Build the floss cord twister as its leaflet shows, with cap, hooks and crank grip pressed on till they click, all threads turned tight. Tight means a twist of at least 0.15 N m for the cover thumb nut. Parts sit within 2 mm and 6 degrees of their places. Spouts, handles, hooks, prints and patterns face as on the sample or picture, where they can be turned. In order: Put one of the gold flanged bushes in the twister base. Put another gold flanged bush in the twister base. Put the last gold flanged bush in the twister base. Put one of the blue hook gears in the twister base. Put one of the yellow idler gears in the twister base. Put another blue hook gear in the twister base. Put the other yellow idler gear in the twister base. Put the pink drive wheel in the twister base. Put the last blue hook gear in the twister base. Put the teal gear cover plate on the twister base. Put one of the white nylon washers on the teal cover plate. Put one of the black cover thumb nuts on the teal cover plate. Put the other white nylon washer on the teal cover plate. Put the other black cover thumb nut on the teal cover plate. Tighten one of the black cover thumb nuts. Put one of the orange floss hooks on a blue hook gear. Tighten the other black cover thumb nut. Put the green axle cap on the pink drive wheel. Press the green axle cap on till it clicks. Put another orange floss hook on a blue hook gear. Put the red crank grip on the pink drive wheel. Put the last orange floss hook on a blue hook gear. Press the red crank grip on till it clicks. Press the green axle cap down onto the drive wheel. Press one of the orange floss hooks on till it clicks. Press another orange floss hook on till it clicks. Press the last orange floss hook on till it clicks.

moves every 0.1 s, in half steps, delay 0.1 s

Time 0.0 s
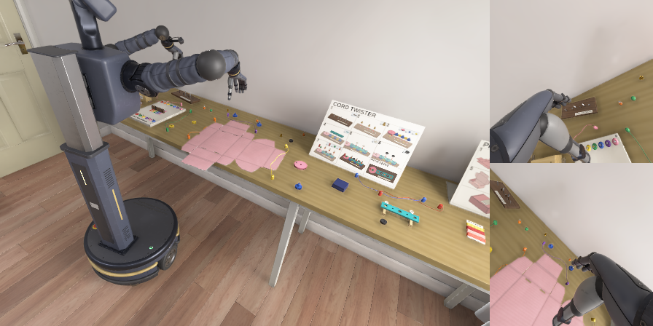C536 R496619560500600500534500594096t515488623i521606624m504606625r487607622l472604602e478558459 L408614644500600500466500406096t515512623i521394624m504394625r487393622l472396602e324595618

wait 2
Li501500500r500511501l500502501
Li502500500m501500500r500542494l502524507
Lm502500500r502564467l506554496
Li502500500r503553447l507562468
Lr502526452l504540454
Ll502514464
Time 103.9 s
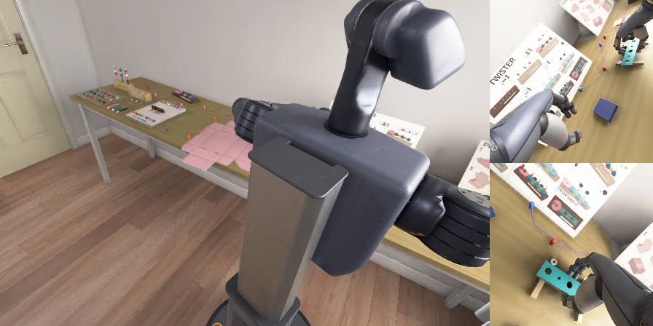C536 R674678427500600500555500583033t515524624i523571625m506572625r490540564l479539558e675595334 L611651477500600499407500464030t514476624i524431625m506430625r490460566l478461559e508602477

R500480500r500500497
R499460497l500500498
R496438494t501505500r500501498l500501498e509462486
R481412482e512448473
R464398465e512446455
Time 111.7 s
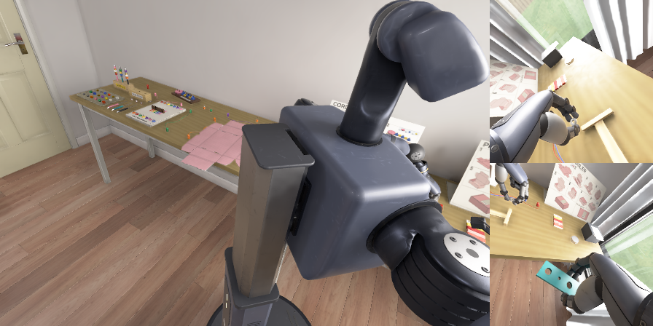C536 R678651340500600500591500541032t515524624i523571625m506571625r490541559l479540554e644581252 L689663427500600500416500554010t516465624i524441625m506440625r490459563l478460556e595605468

L500474500497502501500
Rt502505499
L500498500500500500500
hold
hold
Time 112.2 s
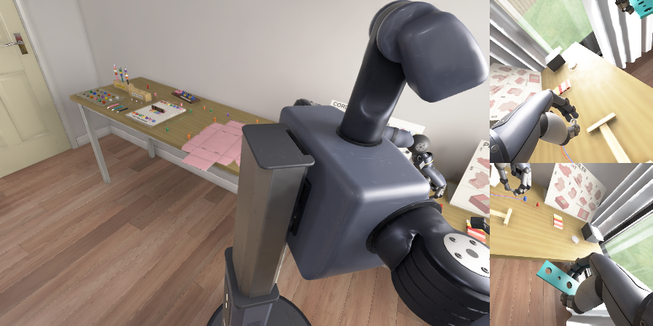C536 R678650340500600500591500541032t516524624i523571625m506571625r490541559l479540554e644581252 L688658427500600500416500554010t516465624i524441625m506440625r490459563l478460556e595603468

hold
B500500501
B500500504
Rt499505499m500498499 B500500508
B500500513
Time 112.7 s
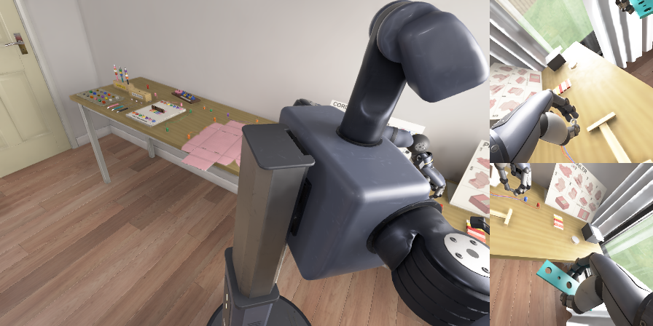C536 R678650341500600500591500542032t516524624i523571625m506571625r490541559l479540554e645581253 L688658429500600500415500553010t516465624i524441625m506440625r490459563l478460556e593603469

B500500517
B500500522
R499500502 L499500502 B500500526
B500500530
B500500533
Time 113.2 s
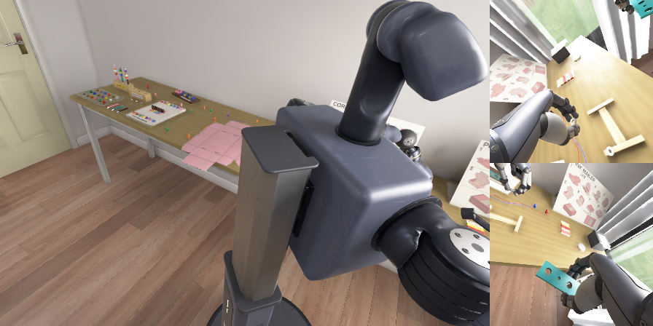C536 R678651353500600500587500550032t515524624i523571625m506571625r490541559l479540554e652581262 L680658441500600500411500546010t516465624i524441625m506440625r490459563l478460556e583603473

L499500502 B500500537
B500500542
B500500546
R499498502 L497500501 B500500549
B500500552
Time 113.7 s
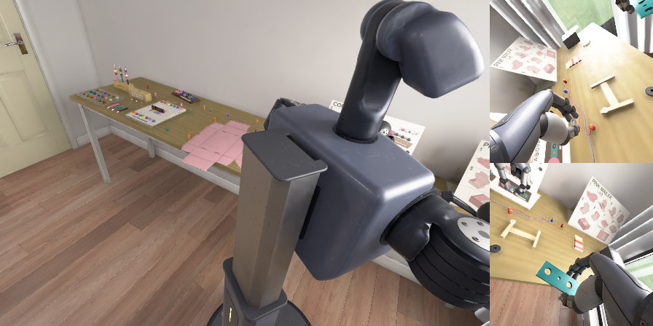C536 R676651374500600500578500563032t515524624i523571625m506571625r490541559l479540554e664581280 L663658461500600500405500532010t516465624i524441625m506440625r490459563l478460556e562603477

B500500556
B500500560
B501500563
B501500566
R499500502 B500500569
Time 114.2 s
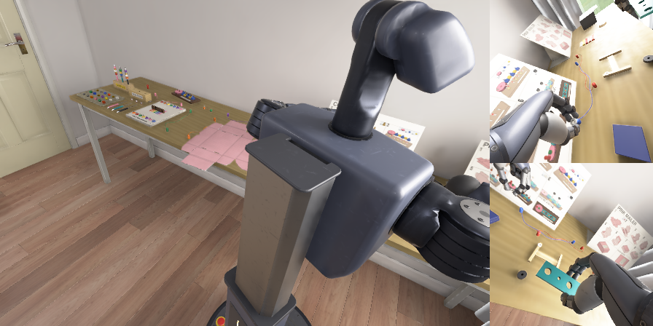C536 R666650403500600500562500578032t515524624i523571625m506571625r490541559l479540554e676581309 L635658485500600500400500510010t516465624i524441625m506440625r490459563l478460556e533604478

B500500571
B500500574
L497498501 B500500576
B500500579
B500500580
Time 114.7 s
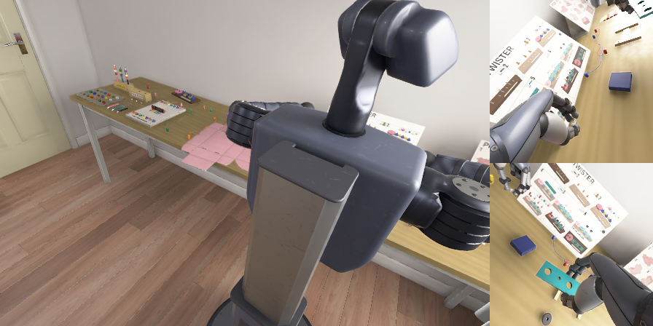C536 R646650435500600500538500592032t515524624i523571625m506571625r490541559l479540554e681581347 L593658505500600500402500482010t516465624i524441625m506440625r490459563l478460556e497603470

B500500582
B500500584
B500500586
B500500587
B500500588
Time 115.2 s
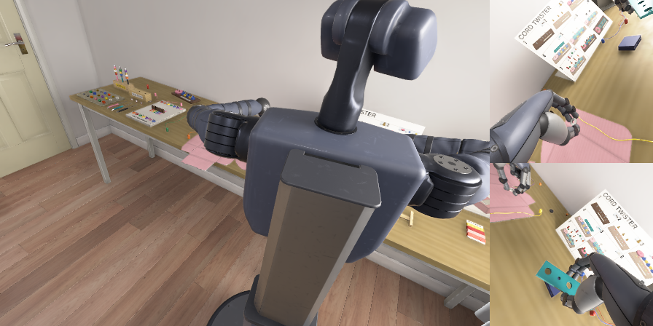C536 R614650462500600500508500600032t515524624i523571625m506571625r490541559l479540554e675581389 L542658513500600500412500452010t516465624i524441625m506440625r490459563l478460556e461603450

B500500589
B501500589
B501500590
B500500590
B500500590
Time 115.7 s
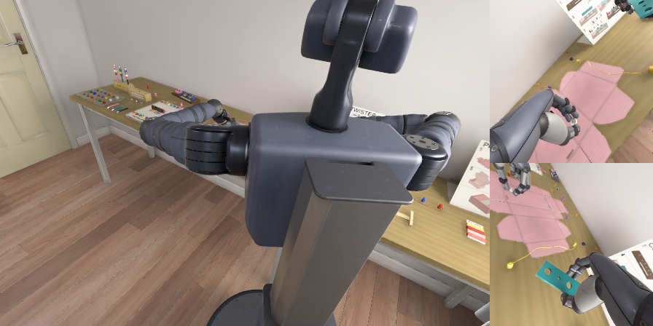C536 R573651479500600500475500597032t515524624i523571625m506571625r490541559l479540554e654581430 L488658503500600500432500426010t516465624i524441625m506440625r490459563l478460556e432603417

B500500589
B500500589
B500500588
B500500588
B500500587
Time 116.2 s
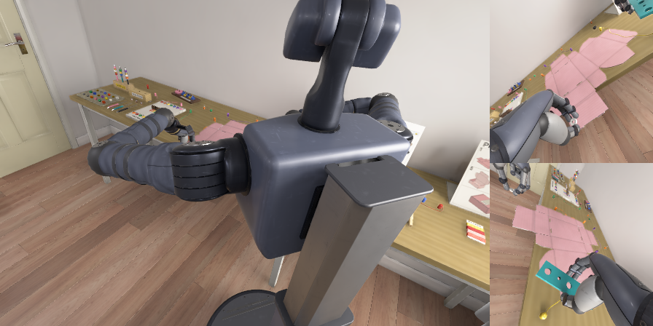C536 R529650481500600500445500583032t515524624i523571625m506571625r490541559l479540554e621581461 L441658477500600500460500408010t516465624i524441625m506440625r490459563l478460556e416603378

B500500585
B500500583
B500500581
B500500580
B500500578
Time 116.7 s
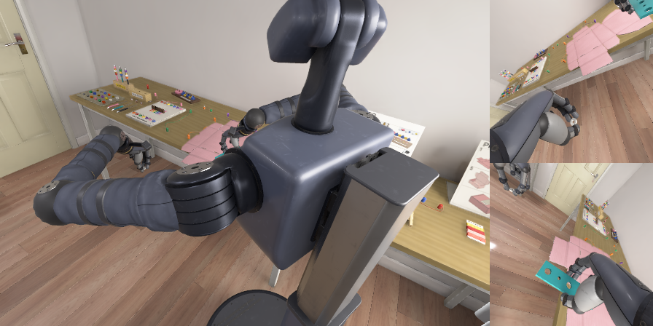C536 R489650470500600500422500563032t515524624i523571625m506571625r490541559l479540554e583581479 L406658439500600500489500401010t516465624i524441625m506440625r490459563l478460556e412603337

B500500575
B501500572
L502500501 B501500570
B500500567
B500500564
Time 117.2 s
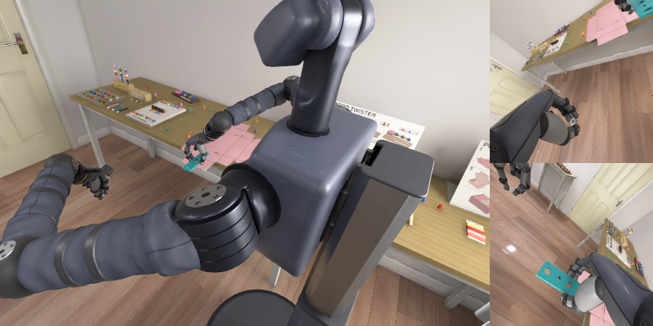C536 R458651451500600500408500540032t515524624i523571625m506571625r490541559l479540554e546581485 L387658400500600500516500401010t516465624i524441625m506440625r490459563l478460556e420604303

B500500561
B500500558
B500500554
R502500501 B500500550
B500500547
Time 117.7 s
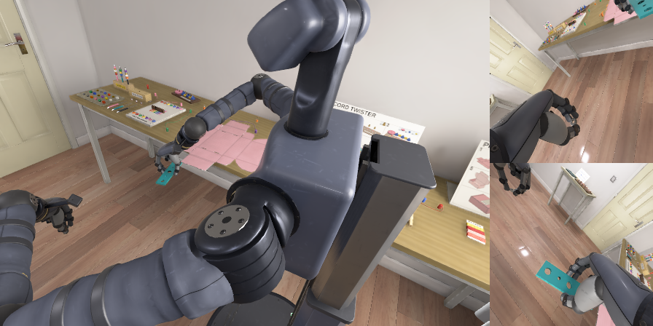C536 R438650431500600500402500520032t515524624i523571625m506571625r490541559l479540554e518581482 L379658366500600500536500407010t516465624i524441625m506440625r490459563l478460556e432604278

B500500544
L501498503 B500500540
B500500535
B500500531
R501500503 B500500527
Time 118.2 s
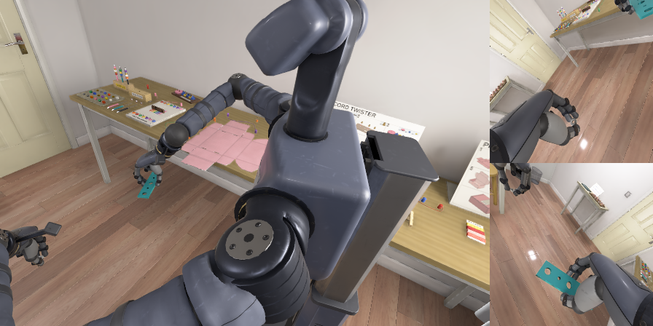C536 R428650415500600500400500506032t515524624i523571625m506571625r490541559l479540554e499581477 L378658343500600500549500413010t516465624i524441625m506440625r490459563l478460556e443604263

B500500523
B500500519
B500500515
L501500503 B500500510
B500500505
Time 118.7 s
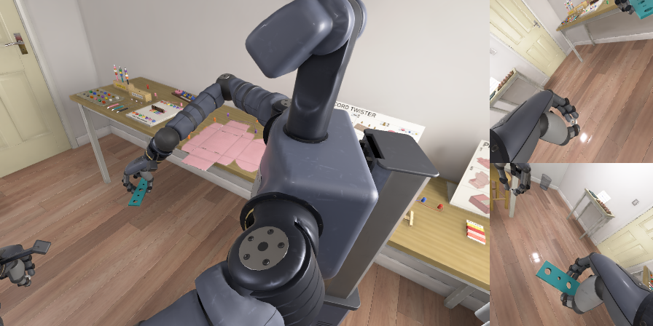C536 R424650407500600500400500499032t515524624i523571625m506571625r490541559l479540554e491581474 L379658332500600500555500416010t516465624i524441625m506440625r490459563l478460556e448604257

B501500501
B503500498
B507500494
R499500502 B512500490
B517500486
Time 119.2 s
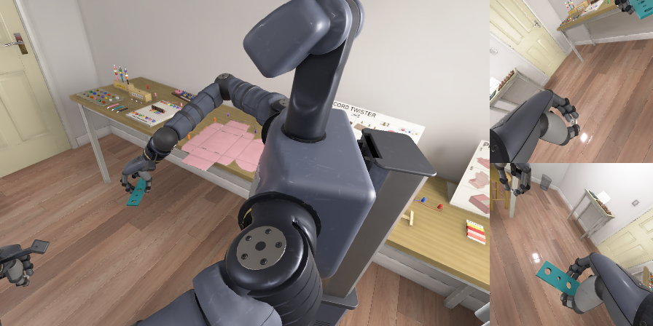C536 R422650409500600500400500500032t515524624i523571625m506571625r490541559l479540554e489581475 L377658334500600500554500416010t516465624i524441625m506440625r490459563l478460556e444604258

B522499483
B526499480
B530499478
L497500501 B534499476
B539499471
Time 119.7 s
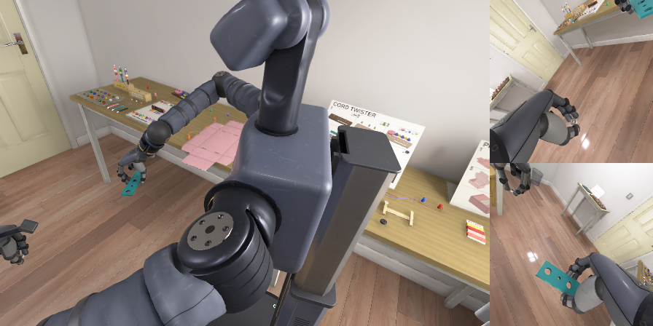C536 R413650422500600500400500508032t515524624i523571625m506571625r490541559l479540554e486581482 L362658351500600500547500412010t516465624i524441625m506440625r490459563l478460556e424604270

B543499468
L499502504 B546498465
B549498462
R501500503 B553498461
B557498459
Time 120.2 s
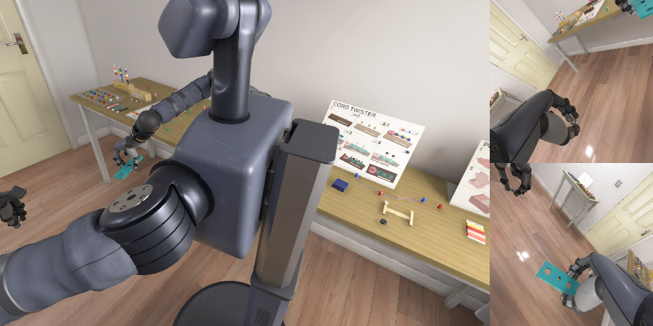C536 R400650445500600500402500521032t515524624i523571625m506571625r490541559l479540554e480581495 L339658381500600500535500406010t516465624i524441625m506440625r490459563l478460556e390604293

B560497455
B562497453
B564497452
B567497451
R502500501 B569496448
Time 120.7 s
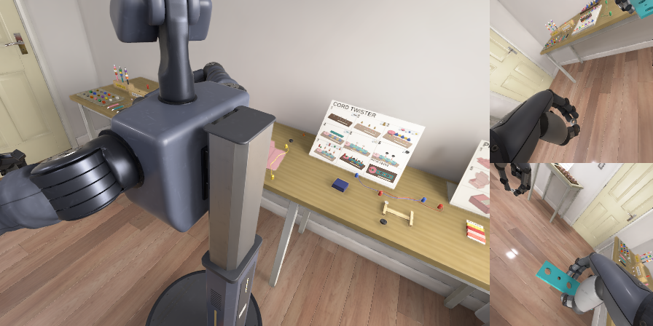C536 R387650478500600500408500538032t515524624i523571625m506571625r490541559l479540554e475581513 L316658426500600500518500402010t516465624i524441625m506440625r490459563l478460556e350604330

B571496447
B572496446
B573496446
B574496444
B576496444
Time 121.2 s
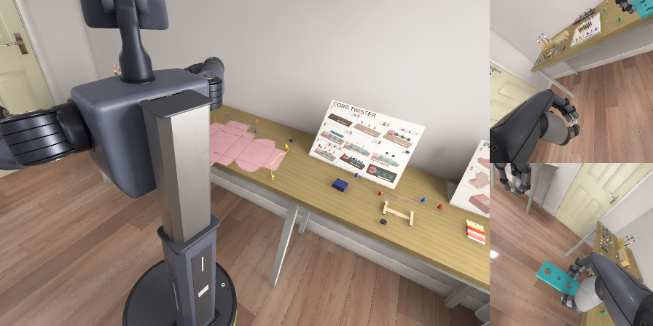C536 R380650518500600500418500557032t515524624i523571625m506571625r490541559l479540554e473581535 L300658482500600500497500400010t516465624i524441625m506440625r490459563l478460556e314604381

B576496443
L501500503 B576495443
R502500501 B576495443
B575496445
B574496446
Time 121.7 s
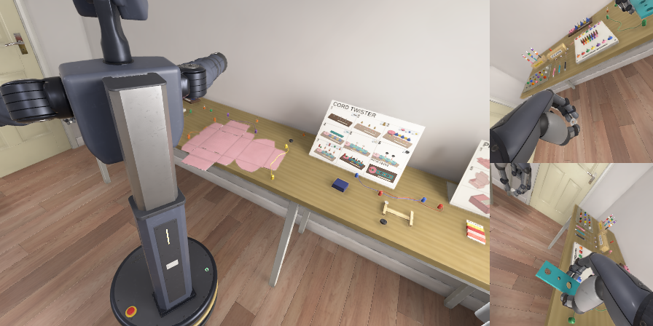C536 R381651561500600500432500573032t515524624i523571625m506571625r490541559l479540554e476581557 L296658543500600500476500403010t516465624i524441625m506440625r490459563l478460556e287604441

B574496445
B573495445
B571496447
B569496450
B567496452
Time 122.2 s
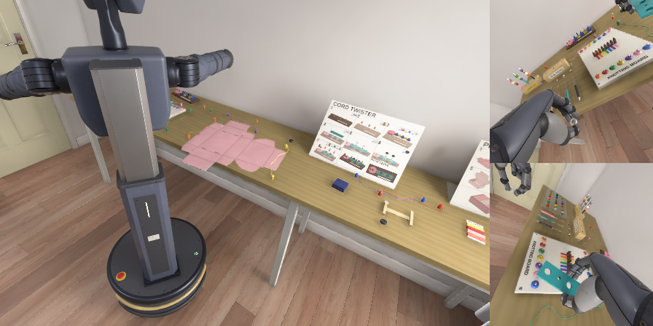C536 R392651601500600500448500585032t515524624i523571625m506571625r490541559l479540554e483581577 L304658601500600500456500410010t516465624i524441625m506440625r490459563l478460556e275604503

B565496453
B562497457
B560497459
B557497460
B553498463
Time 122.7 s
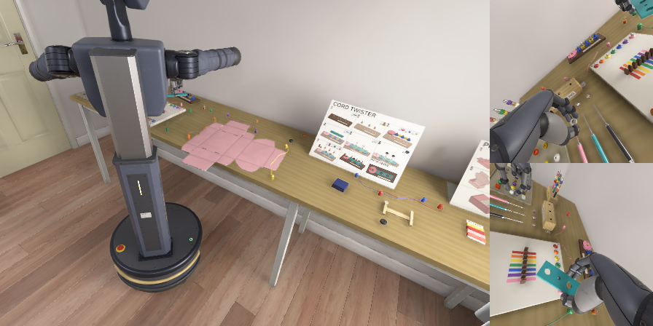C536 R407651632500600500464500593032t515524624i523571625m506571625r490541559l479540554e493581592 L321658648500600500441500419010t516465624i524441625m506440625r490459563l478460556e274604557

L501498498 B550498468
R499498497 B547499469
L499498497 B543499471
B538499474
B535499476
